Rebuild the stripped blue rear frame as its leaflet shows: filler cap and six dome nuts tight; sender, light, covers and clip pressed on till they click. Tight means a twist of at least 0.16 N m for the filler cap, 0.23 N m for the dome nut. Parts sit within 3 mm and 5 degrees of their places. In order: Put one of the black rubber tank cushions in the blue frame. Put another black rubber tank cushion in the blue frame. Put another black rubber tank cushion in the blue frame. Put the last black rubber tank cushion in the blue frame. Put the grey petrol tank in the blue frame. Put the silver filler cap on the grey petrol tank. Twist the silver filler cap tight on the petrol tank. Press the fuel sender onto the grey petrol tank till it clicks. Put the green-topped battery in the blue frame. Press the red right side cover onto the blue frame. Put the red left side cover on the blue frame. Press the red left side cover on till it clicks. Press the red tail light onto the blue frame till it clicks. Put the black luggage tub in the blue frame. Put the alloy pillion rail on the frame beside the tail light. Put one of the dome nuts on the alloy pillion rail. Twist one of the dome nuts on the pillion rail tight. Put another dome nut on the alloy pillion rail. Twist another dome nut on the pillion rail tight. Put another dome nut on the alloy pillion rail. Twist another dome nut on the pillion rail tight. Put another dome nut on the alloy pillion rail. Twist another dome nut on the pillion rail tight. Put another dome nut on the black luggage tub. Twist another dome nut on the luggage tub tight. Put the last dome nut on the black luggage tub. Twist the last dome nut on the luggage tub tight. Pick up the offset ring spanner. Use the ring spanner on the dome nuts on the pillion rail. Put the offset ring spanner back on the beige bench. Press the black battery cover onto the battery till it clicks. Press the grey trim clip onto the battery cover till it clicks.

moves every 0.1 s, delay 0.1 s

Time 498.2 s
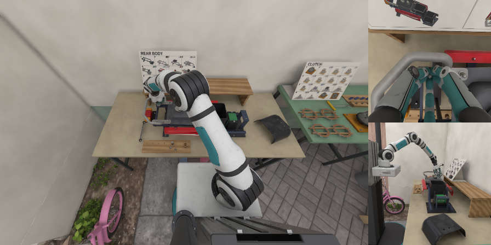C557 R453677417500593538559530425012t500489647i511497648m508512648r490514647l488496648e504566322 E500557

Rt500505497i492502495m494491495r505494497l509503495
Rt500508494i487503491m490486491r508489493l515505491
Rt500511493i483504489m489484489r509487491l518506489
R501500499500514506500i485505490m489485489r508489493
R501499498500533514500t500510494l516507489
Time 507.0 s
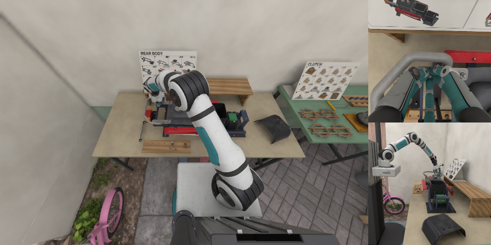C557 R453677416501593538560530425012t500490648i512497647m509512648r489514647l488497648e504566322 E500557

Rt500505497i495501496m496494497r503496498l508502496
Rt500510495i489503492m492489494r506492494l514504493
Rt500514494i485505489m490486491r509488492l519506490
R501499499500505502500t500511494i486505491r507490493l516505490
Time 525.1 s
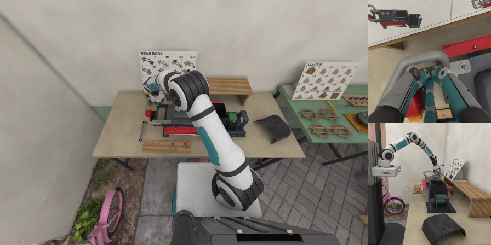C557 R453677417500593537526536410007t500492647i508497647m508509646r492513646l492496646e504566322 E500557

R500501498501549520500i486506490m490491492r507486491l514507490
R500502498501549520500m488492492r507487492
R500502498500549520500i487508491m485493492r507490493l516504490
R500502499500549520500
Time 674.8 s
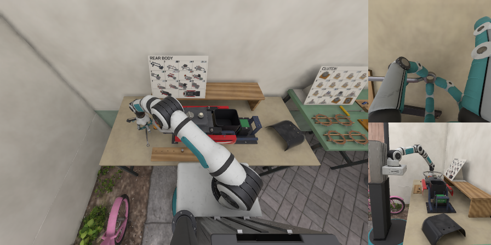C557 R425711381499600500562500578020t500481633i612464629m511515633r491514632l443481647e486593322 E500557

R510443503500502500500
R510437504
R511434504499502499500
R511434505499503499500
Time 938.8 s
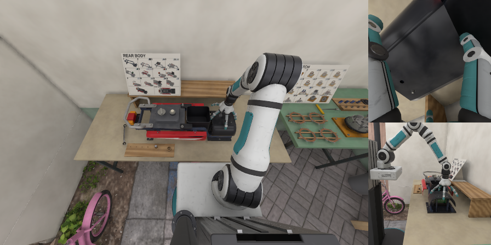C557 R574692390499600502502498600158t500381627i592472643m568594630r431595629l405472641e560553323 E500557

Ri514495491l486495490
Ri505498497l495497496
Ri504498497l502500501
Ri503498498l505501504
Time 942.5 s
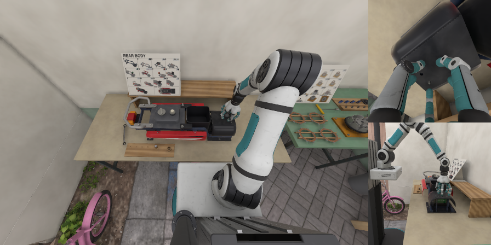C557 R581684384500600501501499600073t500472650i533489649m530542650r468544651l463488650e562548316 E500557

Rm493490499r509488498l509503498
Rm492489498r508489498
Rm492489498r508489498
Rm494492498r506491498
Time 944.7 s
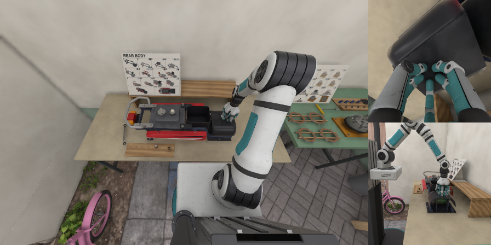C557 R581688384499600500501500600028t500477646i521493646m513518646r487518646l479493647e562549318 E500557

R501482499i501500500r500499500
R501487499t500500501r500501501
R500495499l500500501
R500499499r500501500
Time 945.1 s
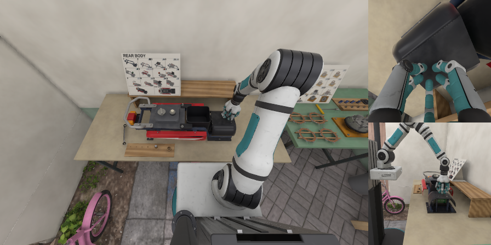C557 R581683384500600501501499600029t500477647i522493646m513518646r487517647l478493646e561547316 E500557

R500499499m500500501
R493493497501500500500l501500500
R483485493
R471477489502500500500
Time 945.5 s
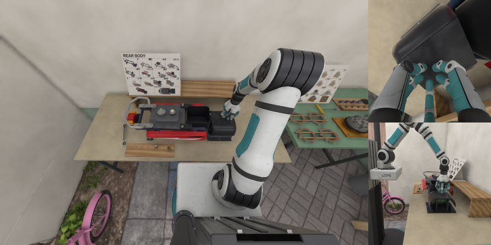C557 R579682383500600501502499600029t500477647i522493646m514518647r487518647l478493647e561546314 E500557

R462471486503500500500
R456470484503500500500
R452471482503500500500
R449478481504500501500
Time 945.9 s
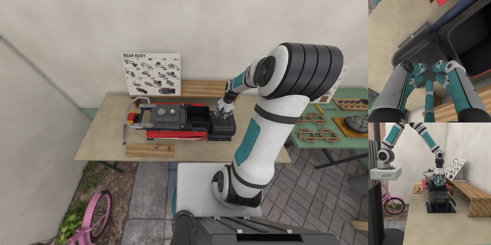C557 R563670378500600506502494600029t500477647i522493646m513518647r487518647l479493647e553538303 E500557

R448485481504500501500
R446494481503500501500
R444501480503500501500
R445506480504500500500
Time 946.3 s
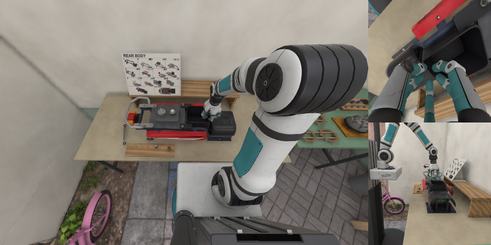C557 R539665370500599511502489599029t500477647i522493646m513518647r487518647l479493647e545532291 E500557

R448508481504500500500
R454508483503500501500
R463507486503500502500
R478504491
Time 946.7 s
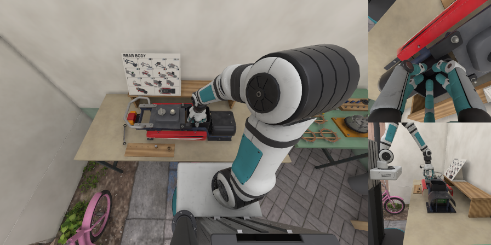C557 R518668363501599517502483599029t500477647i522493646m513518647r487518647l479493647e539532287 E500557

R492501496
hold
hold
R501500500500500500500
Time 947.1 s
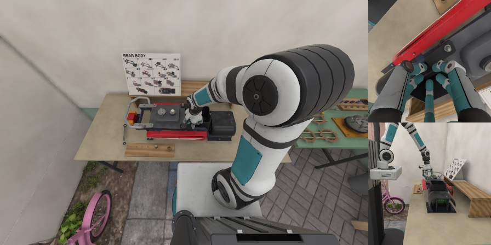C557 R514669362500598518502482598029t500477647i522493646m513518647r487518647l479493647e538532287 E500557

hold
R501499499t500495502i505498502m503505502r497505502l495498502
Rt500476506i523492506m514520506r486520506l477493506
Rt500457505i545485505m528539504r472539505l454485504
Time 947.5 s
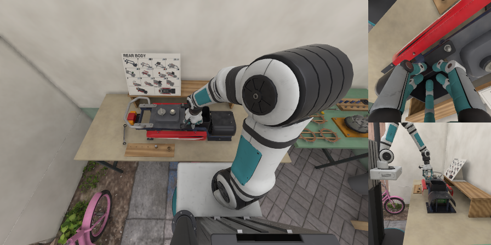C557 R514669362500598518502482598045t500469650i529491649m518524650r482524649l472491650e538532287 E500557

Rt500447499i554482499m533546498r466546499l445482498
Rt500457494i542486494m526536494r474536494l457486494
hold
hold
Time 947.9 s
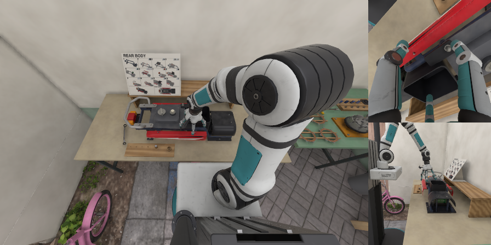C557 R514669362500598518502482598152t500415649i580474649m549568649r451568649l419474649e538532287 E500557

hold
Rt500499499m501501499l499500499
Rt500501500i497501500m500499499r501499500l500500499
Rt500507501i493503501m496495501r504494501l506502501
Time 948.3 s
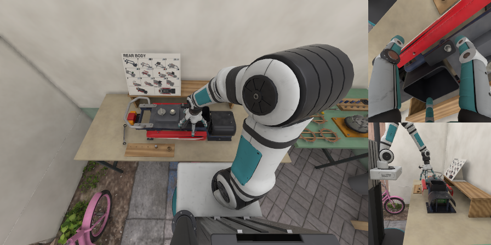C557 R514669362500598518502482598158t500411647i584472647m552572647r448572647l415472647e538532287 E500557

Rt500530507i482506505m489485505r511485505l518506505
Rt500530507i482506504m489485505r511485505l518506505
Rt500527503i482506503m489485503r511485503l518506503
Rt500515500i482506502m489484502r511484502l518506502
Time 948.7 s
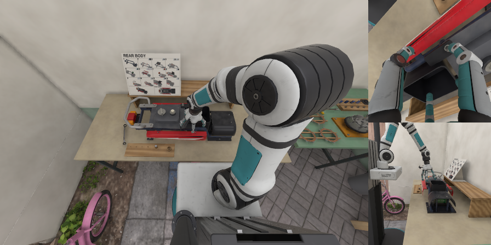C557 R514669362500598518502482598121t500439654i567478651m543559651r458558651l431478651e538532287 E500557

Rt500510499i482506501m489484501r511484501l518506501
Rt500509498i482506500m489485500r511485500l518506500
Rt500510497i486505499m491488499r508489499l515505499
Rt500511496i490503498m493491498r506493498l511503498
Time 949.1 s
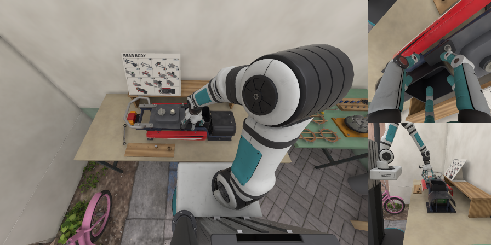C557 R514669362500598518502482598080t500454652i546485652m529540652r471539652l453485652e538532287 E500557

Rt500510496i493502498m495494498r504495498l508502498
Rt500506496i495502497m496495497r504495497l506502497
Ri495502497m497496497r503495497l505502497
Rt500503499i491503497m494492497r506491497l509503497
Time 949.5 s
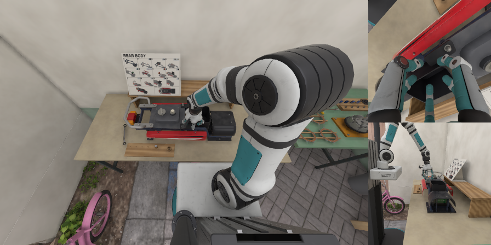C557 R514669362500598518502482598058t500466646i536489648m522531649r477531649l464488649e538532287 E500557

R492499494501500500500t500505500i491503498m494492498r507491498l510503498
R479499486502500500500
R464499477503500500500t500504500i495501499m497496499r503496499
R455499471503500500500t500503499i495501498m497495498r504495498l505502498
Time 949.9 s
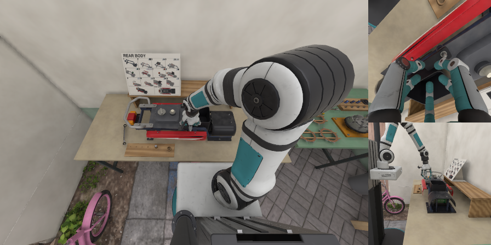C557 R508669358501598520502480598042t500470646i528491647m517524647r483523647l473491647e536531285 E500557

R449499468503500500500t500500501i500500501m500499500r501499500l501500500
R447500467504500501500t500501500i500501500m500499500r501499500l501500500
R446500466504500501500t500506498i493502497m495494497r504494497l507503497
R445499466504500501500t500502500i499500500m500501500r499501500l499500500
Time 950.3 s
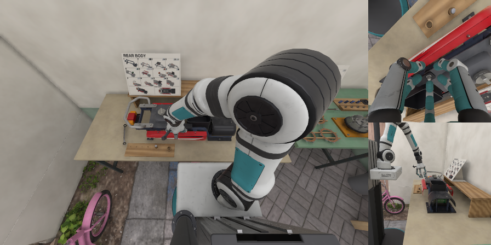C557 R483669344501597526502474597035t500473646i524492646m515520646r486520646l476492646e529531280 E500557

R446501467503500501500i501499501m501502501
R448505470503500501500t500498501
R455515477503500501500
R461527486502500501500
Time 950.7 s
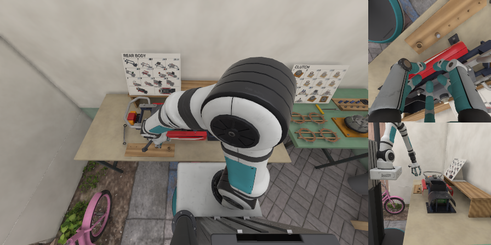C557 R461672332501595531502469595037t500473647i525492646m516522646r484522646l474492646e518534280 E500557

R470541496502500500500i501500500
R477550504
R483552508501499501500
R487548509
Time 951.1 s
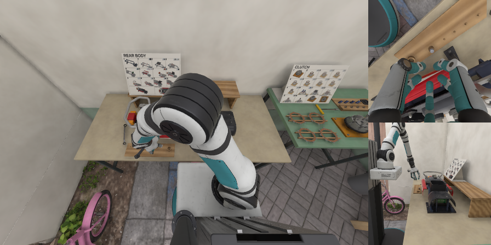C557 R451689332502594533502467594038t500473646i526492646m516522646r484522646l474492646e503543285 E500557

R492538508501500501500
R497528507
R500519506
R501513505
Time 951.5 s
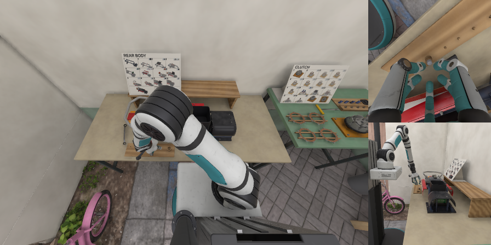C557 R447704335501594534502466594038t500473646i526492646m516522646r484522646l474492646e490554292 E500557

R501507502
R501503500
hold
hold
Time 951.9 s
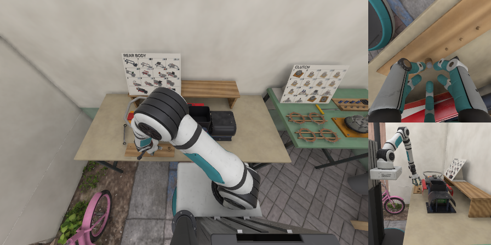C557 R447707337501594534502466594038t500473646i526492646m516522646r484522646l474492646e488557294 E500557

hold
R501506502t500502500i498501500m499498500r501498500l501500500
R500514505t500505500i496501500m497496500r503496500l504501500
R500518506i496501500
R501516506t500505500i495501500m497496500r503496500l504501500
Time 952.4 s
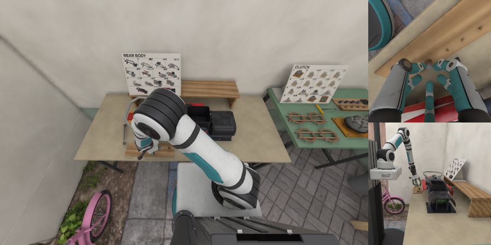C557 R447710338501594534502466594034t500475646i524492647m515520647r485520647l475492646e486560295 E500557

R501513505t500505500i495502500m497496500r503496500l504501500
R501509503t500505500i495502500m497496500r503496500l504501500
R501504501t500505500i495502500m497496500r503496500l504502500
Rt500505500i495502500m497496500r503496500l504502500
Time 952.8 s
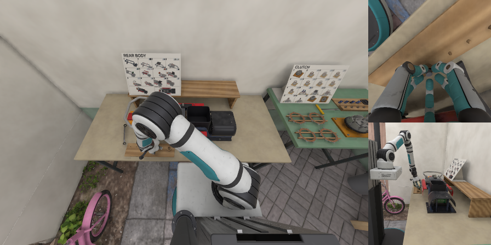C557 R447716340501594534502466594022t500482647i519494647m511516647r489515647l480493646e484565298 E500557

Rt500505500i495502500m497496500r503496500l504502500
Rt500505500i495502500m497495500r503496500l504501500
Rt500506500i494502500m497495500r503495500l505501500
Rt500501499i498500499m499498499r501499499l505501500
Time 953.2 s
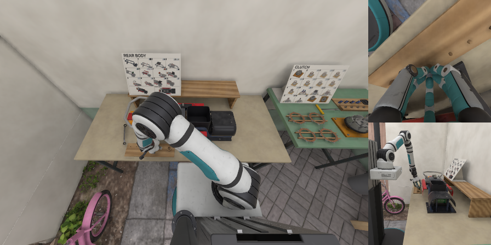C557 R447717340501594534502466594012t500487647i513496647m508511647r491512647l484495647e484565298 E500557

Rt500502499i497501499m498497499r502497499l501500500
R501498501t500506497i493502496m495493496r505493496l505502497
R502495501t500508496i490503494m494491494r507491494l507502495
R502491500
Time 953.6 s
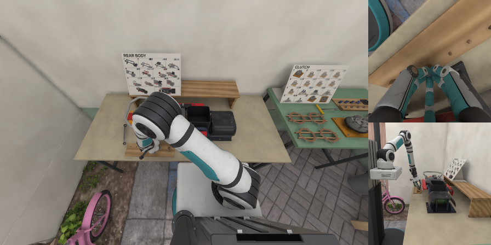C557 R447716340501594534502466594010t500487648i512496648m507510648r492511648l486496647e484564298 E500557

R501488500
Rt500506497i492503496m495494496r505494496l505502497
R501496499t500501500i500500501m500500501r500500501l498500502
Rt500504501i497501501m498497501r502498501l501501502
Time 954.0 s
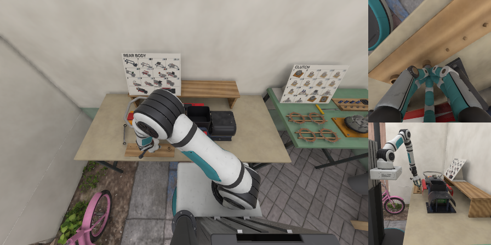C557 R447713340501594534502466594004t500490646i510497646m506508646r494508646l489496645e486562297 E500557

Rt500505500i495502500m497495502r503496501l503501501
Rt500499499i500500499m498498501r501500500l501500500
R500498497t500495498i504499498m503504497r498504498l497499499
R500497494t500492498i507497498m506508497r496507497l494498499
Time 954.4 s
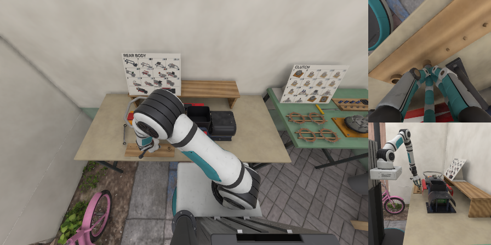C557 R447713340501594534502466594006t500489648i511497649m506509650r493509649l488496648e486562297 E500557

R501497493t500492499i508498499m506508497r495507498l493498499
R501498495i506498500
R501498497
hold
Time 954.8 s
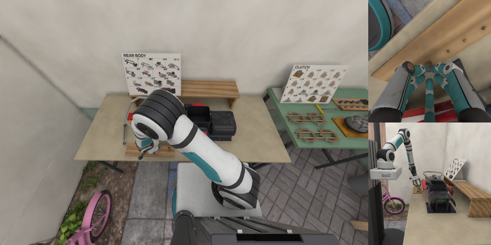C557 R447712338501594534502466594023t500480646i518494646m511516646r489515646l482494646e486561296 E500557

hold
hold
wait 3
R501504502
R502509504
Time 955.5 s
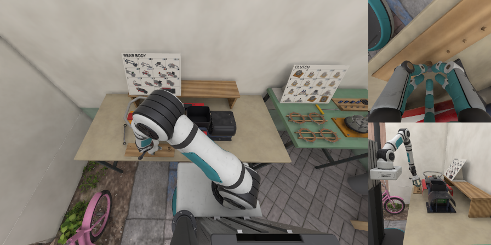C557 R447712338501594534502466594025t500479646i520494647m512517646r488516646l480494646e485561296 E500557

R502510504
R501509503
R500507503
R501505502
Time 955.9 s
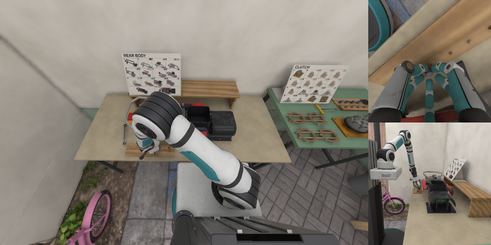C557 R447716339501594534502466594025t500479646i520494647m512517646r488516646l480494646e484564298 E500557

hold
hold
hold
Rt500503500i497501500m498498500r502498500l502501500
Rt500505500i495502500m498497500r503497500l504501500
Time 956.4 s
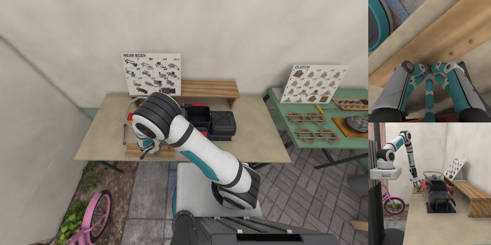C557 R447717340501594534502466594025t500480646i520494647m512517646r488516646l480494646e483565298 E500557

Rt500505500m497496500
Rt500499500i495502500m497496500r503497500l504501500
Rt500499499i495502500m497496500r502496500l504501500
Ri495501500m497496500r502496500l504502500
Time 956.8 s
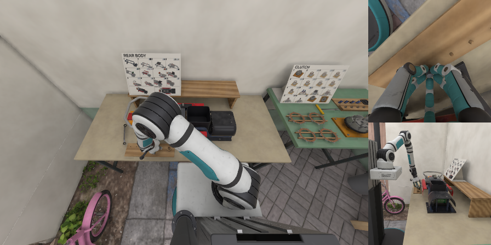C557 R447717340501594534502466594017t500482647i514496647m509513647r491513646l485495646e483565298 E500557

Ri499500499m498498500r499500500l504502500
Rt500503499i495502497m498497498r502497498l503501498
Rt500506498i491503494m495493495r505493495l508503495
Rt500507497i488504493m494491493r507491494l510503493
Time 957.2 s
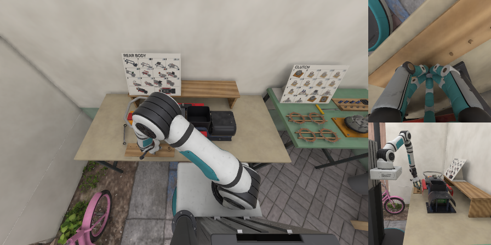C557 R447717340501594534502466594015t500483646i513496647m508511647r491512646l486495647e483565298 E500557

hold
Rt500504498m494492494l510504494
Rt500504498i488505493m493492494r507492494l511504494
Rr507491494
Rm493491494
hold
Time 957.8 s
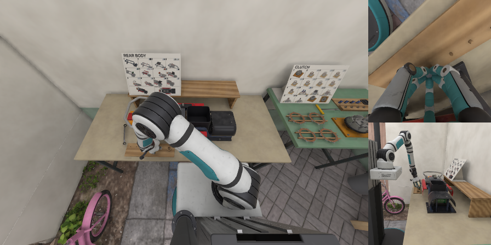C557 R447717340501594534502466594010t500486644i512495646m508510646r492510646l487495646e484565298 E500557

hold
R501497500
R501494500
R501490499
R501488499
R501491499
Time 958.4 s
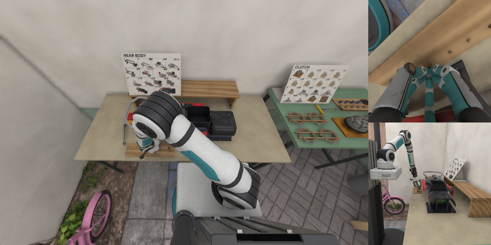C557 R447715340501594534502466594010t500486644i512495646m508510646r492510646l487495646e485563297 E500557

hold
hold
hold
R503485496
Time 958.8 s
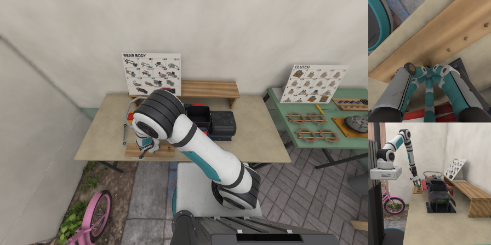C557 R447713340501594534502466594010t500486644i512495646m507510646r492510646l486495646e486562297 E500557

R507469492
R514455489
R521448489
R526443490
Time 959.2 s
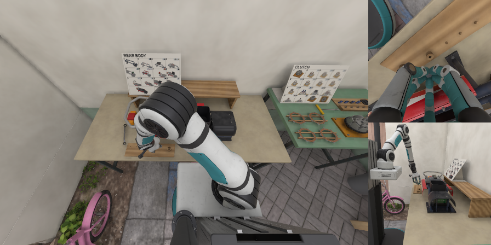C557 R451699337501594534502466594010t500486644i512495646m507510646r492510646l486495646e492553293 E500557

R529442491
R531443493
R533447496
R537458502
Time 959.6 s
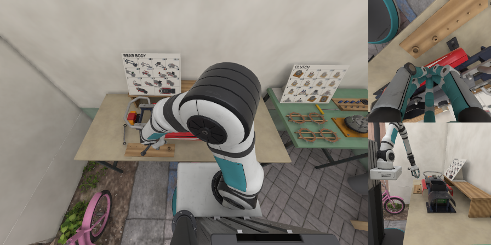C557 R463675333500594534502466594010t500486644i512495646m507510646r492510646l486495646e514537282 E500557

R542469511
R548482521
R553492528
R556498532
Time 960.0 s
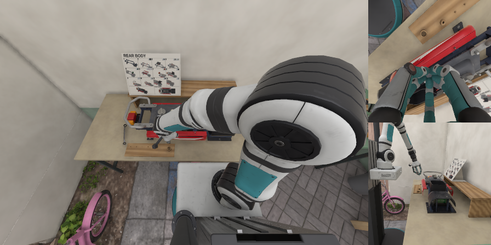C557 R484664341500594534502466594010t500486644i512495646m507510646r492510646l486495646e535529274 E500557

R558499534
R561500533
R563499532
R564499530
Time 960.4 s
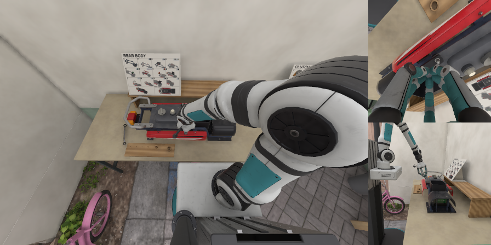C557 R506664353500594534502466594010t500486644i512495646m507510646r492510646l486495646e540529273 E500557

R565499528
R566499525
R567499522
R566500520
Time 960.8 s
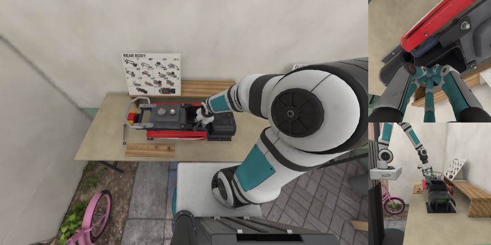C557 R533664364500594534502466594010t500486644i512495646m507510646r492510646l486495646e544529275 E500557

R565500520
R564502520
R562505521
R560511522
